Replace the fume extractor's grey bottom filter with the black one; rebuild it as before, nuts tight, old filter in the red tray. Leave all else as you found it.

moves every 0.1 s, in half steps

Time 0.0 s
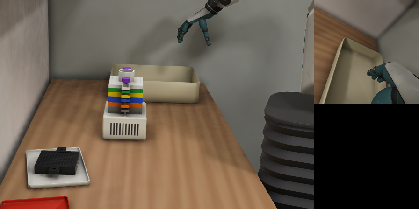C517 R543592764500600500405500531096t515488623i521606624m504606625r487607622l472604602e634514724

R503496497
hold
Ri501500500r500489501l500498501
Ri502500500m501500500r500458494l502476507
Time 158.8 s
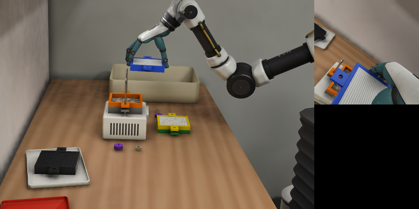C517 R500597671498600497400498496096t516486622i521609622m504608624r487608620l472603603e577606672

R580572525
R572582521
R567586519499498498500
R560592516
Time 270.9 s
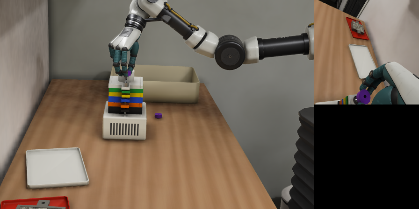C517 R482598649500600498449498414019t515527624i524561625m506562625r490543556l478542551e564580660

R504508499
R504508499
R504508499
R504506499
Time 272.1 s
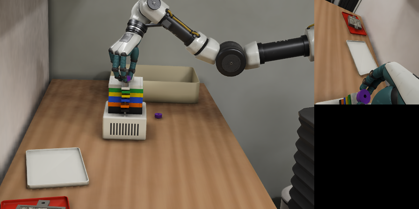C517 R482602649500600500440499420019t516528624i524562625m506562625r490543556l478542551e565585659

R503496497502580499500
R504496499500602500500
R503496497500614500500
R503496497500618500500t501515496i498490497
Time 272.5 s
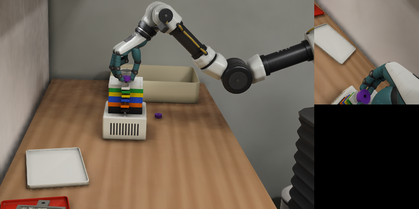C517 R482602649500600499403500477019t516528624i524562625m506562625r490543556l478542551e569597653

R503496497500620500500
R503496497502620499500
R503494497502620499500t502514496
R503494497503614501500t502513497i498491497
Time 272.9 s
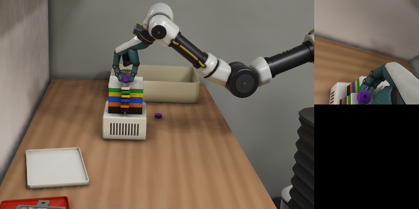C517 R482602649500600499417501555019t515528624i524562625m506563625r490543556l478542551e570597639

R503494497503610501500t502511497i499492497m501495498
R503494497502596499500t501505499i500497499m500498499
R503492497502580499500t500499500i500501500m500501500
Rt500498500i500503500m499502500
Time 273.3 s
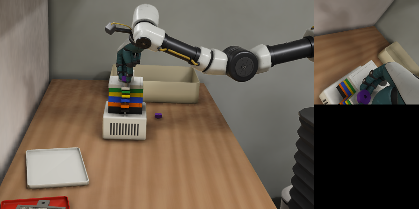C517 R482602649500600500463500593022t514526624i524563625m506564625r490543556l478542551e567583632

R503494497500506500500t501496500i500505500m500504500
R503496497500464500500t501495500i500508500m500506500r500499504l500499503
R504496499500434500500t501497500m501507500
R504498499500412500500i500504500m501504500r500498507l501498506
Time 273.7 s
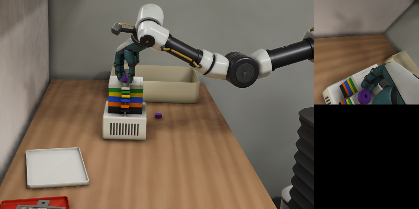C517 R482602648500600500439501579034t515522624i524571625m506571626r490542559l478541553e568587633

R504496500500398500500t500501500m500501500r500499504l500499504
R504496500501386502500m500499500l500500503
R504496499501382502500r500500502l500500502
R503496497500382500500r500499503
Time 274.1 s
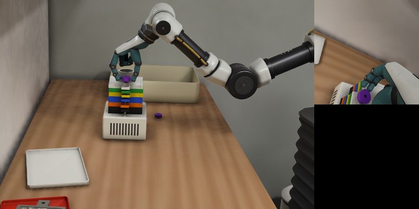C517 R482602649500600500401500514033t515523624i524571625m506571625r490541563l478540558e571599642

R503496497500382500500r500500502
R504496499500380500500r500500502l501500501
R504494499498380501500
R504494500498390501500t500505500i500495500m500495500l501499501
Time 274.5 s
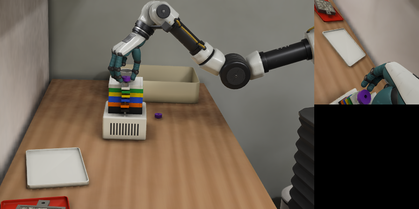C517 R482602649500600501421500438033t515523624i524571625m506571626r490540566l479540559e568594656

R504494499498410501500
R504496499498444501500t500505500i500495500m500494500
R503496497500482500500t500502500i500495500m500495500
R504496499500528500500t500505499i499498500m500498499
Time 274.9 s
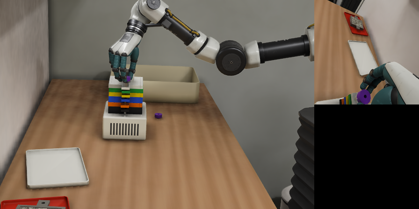C517 R482602649500600500444500417023t515526625i524564625m506564626r490540566l479539559e565584659

R502496499500566500500t501513497i499496499m500496498r500500497l500501498
R502498499500594500500t501513496l501500497
R501496497500608500500t501514496i499495498m500495498
R501496497500616500500t501515495i499493497m500494497r500500497l501500497
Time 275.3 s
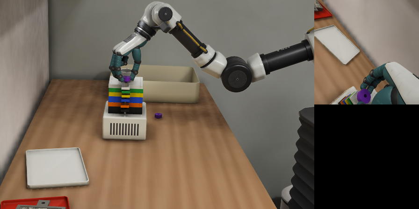C517 R482602649500600500405500468020t515529624i523564625m506564625r490540563l480539557e569596654

R501496497500618500500t502517495m499493497
R501494497500618500500t502519494i499492498m499492497r500500497l500500498
R501494497502620499500t503520494i499491498r500500497l500500498
R501494497502618499500t503521493i499490497m500491496l500500498
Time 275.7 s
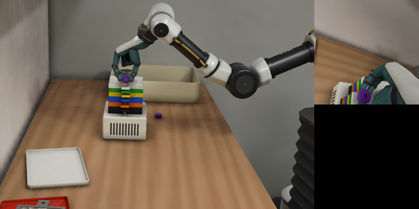C517 R482602649501600499411501546019t515529624i524564625m506564624r491540559l479539554e570598640

R501494497503614501500m500491497r500501497l500501498
R502494499503606501500t502513496i499494498m500494498r500500499l500500499
R502494499502590499500t500502500i500499500m500499500r500500501l500500501
R502494499502564499500t500498500i500502500m500502500
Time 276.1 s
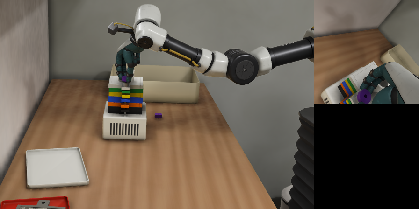C517 R482602649500600499459501591021t514528624i524564625m506564625r491540559l479539553e567585632

R502494499502524499500t501497500i500504500m500504500
R504494499502484499500t501497500i500505500m500504500
R504496499500448500500
R504498499500424500500
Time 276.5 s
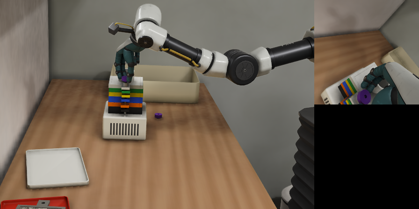C517 R481602649500600500445500584029t514525624i524569625m506568625r491540559l479539554e567585632

R504498499500402500500t500499500i500501500m500502500r500500502l500500502
R504496499500390500500t501499500i500501500r500500504
R504496499500384500500
R504494499501382502500m500501500r499501503l500500502
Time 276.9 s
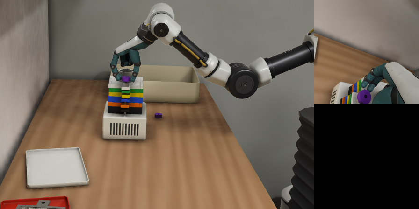C517 R482602649501600500403501525031t515524624i524570625m506570625r491540563l479539556e570598640

R504494499501380502500t500499500r499500502
R504496499500380500500r500500502l500500502
R504496499500380500500r500500502l500500502
R504496499497384499500t500505500i500496500m500496500l500500502
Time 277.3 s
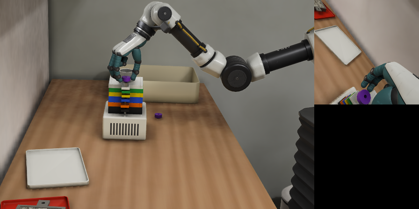C517 R482602649500600501416500446032t515523624i524570625m506570625r490540565l478539558e569596654

R504494499497400499500
R504494499498424501500m500496500
R504494499498464501500t500499500i500496500m500496500
R504496499500504500500m500496500
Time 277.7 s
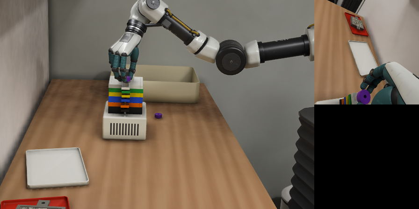C517 R482602649500600500445500417024t516526625i524565625m506565625r490540566l478539559e565584659

R504496499500548500500t499503499i499501500m501500500
R504498499500580500500t500511498i499498500m500497499r500500499l501500499
R504498499500604500500t501518495i499495498m500494497r500500497l501500497
R501496497500614500500t502523493i499490497m499490496
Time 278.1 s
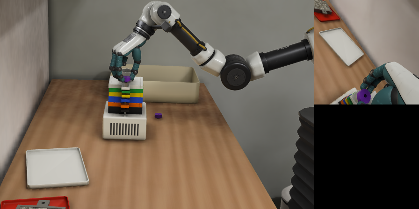C517 R482602649500600500409500459020t515529624i524564625m506565625r490540564l479539557e568595656

R500496496500618500500t502521493m499489496r500500497
R501496497500618500500r500500497l501500498
R501496497502620499500t502521493l501501498
R499494498502620499500r500500497l500501498
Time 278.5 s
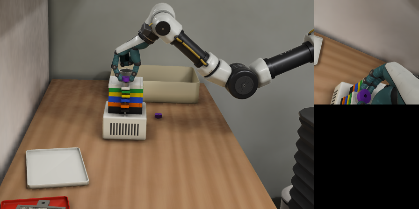C517 R482602649500600499407501537019t515530624i524563625m506564625r490540561l479540555e571599642

R499494498502614499500r500500497l500500498
R502494499502610499500t502518494i499493498m500491496l500500498
R502494499502596499500t501508498i500497499m500496499r500501500l501500500
R502494499502582499500t500499500i500501500m500501500r500500502l500500501
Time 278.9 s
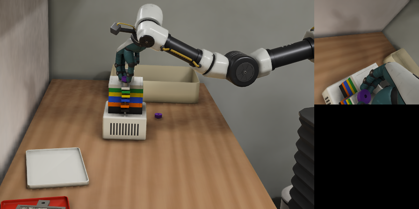C517 R481602649500600499454501589020t515529624i524563625m506564625r490541559l479540553e568587633

R504494499503552501500t500497500i500503500m500503500
R504494499502524499500t501496500i500505500m500505500l500500501
hold
hold
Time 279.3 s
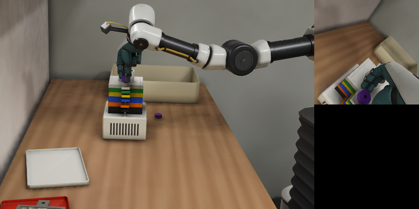C517 R481602649500600500469500595029t515525624i524568625m506569625r490540561l479540554e566578631

hold
R504498500500490500500
R504498500500476500500
R504498499500452500500
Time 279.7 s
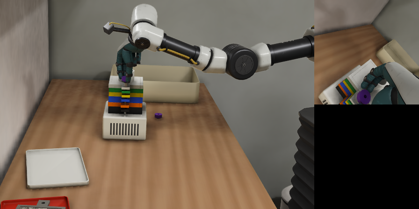C517 R481602649500600500459500591029t515524624i524568625m506569625r490540561l479540554e566581632

R504498499500430500500
R504498499500408500500t500499500i500501500m500501500r500500502l500500502
R504496499500392500500
R504494499501384502500i500502501r500501503
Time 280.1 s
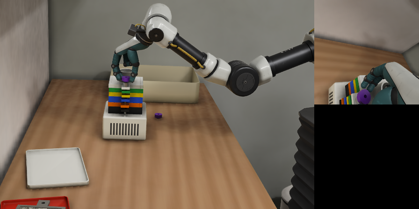C517 R482602649501600500413501548031t515524624i524569625m506570625r490540563l478540556e570595637

R504496499501382502500r500500502l500500502
R504496499500380500500r500500502
R504496499500380500500r500500502l500500502
R504494499500380500500
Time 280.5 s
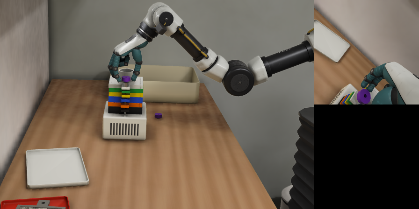C517 R482602649500600501405500469032t515524624i524570626m506570625r490540565l478540558e570598650

R504496499498382501500t500502500i500497500m500498500l501499502
R504494499497394499500t500504500i500494500m500496500
R504494499497416499500m500496500
R505494496498452501500t500503500i500495500m500496500
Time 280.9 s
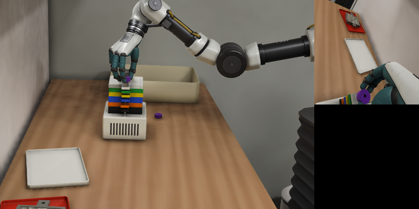C517 R482602649500600500444500417024t515527624i524565626m506566625r490541566l479539560e565586659

R506496498500492500500t500503500m500496500
R504496499500536500500t500504499i499497499m500499499l500500499
R502496499500572500500t501513497i499493498m500495498r500500498l500500498
R504498499500598500500t502520493i498489496m500492496r500500497l500500497
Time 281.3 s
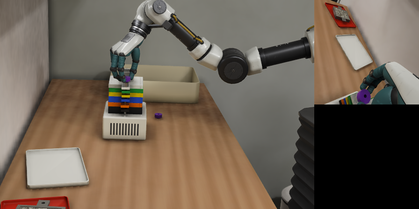C517 R482602649500600500422500437021t515529624i524564625m506565624r491541565l479539559e567590658

R502496499500612500500t502520493m500491496
R501496497500618500500t502520494i498487496m500490497r499500497l501500497
R501496497500618500500r499500497
R501496497500618500500l501501498
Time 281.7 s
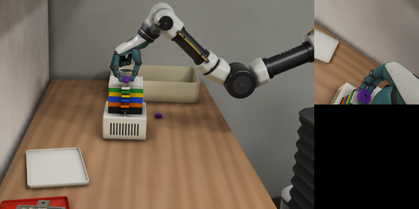C517 R482602649500600499401500512019t515529624i524563625m506563625r490540561l479539555e570599647

R502496499502618499500r500500497l500500498
R502496499502618499500
R502496499502616499500t503519494i498490497m500493497l500500498
R502496499502604499500t501509498i499495499m500496499l500501500
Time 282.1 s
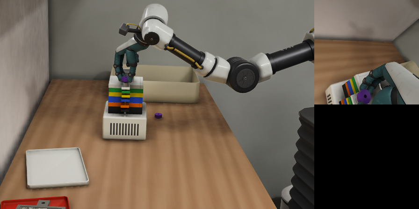C517 R482602649500600499438501579019t515529624i524563625m506563625r490540559l479540553e569592634

R504496499502586499500t500499500i500501500m500501500r500500501l500500501
R504496499503552501500t500498500i500502500m500502500
R504496499501514502500t500496500i500504500m500504500
R504496499500472500500t501495500i500507500m500506500r500500502l501500502
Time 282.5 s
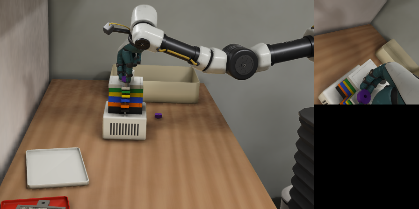C517 R482602649500600500462500593026t514525624i525566626m506567625r490540560l478539554e567581631

R504496499500438500500i499507500r500501503l500500503
R504498499500414500500t501498500i499504500r500500504
R504496499500398500500r500501503l500500503
R502496499500388500500r500500502
